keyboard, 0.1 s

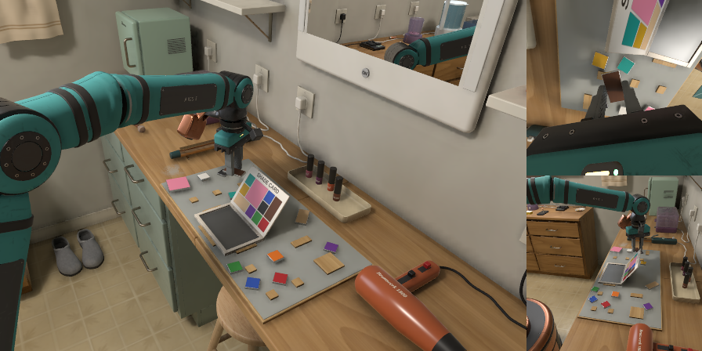R -63 582 962, 1 100 0, -50 1 -86, 28. Base. Camera 663, 2 53 85, 100 -3 0

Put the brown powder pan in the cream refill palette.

> a4 s26 q8 x4
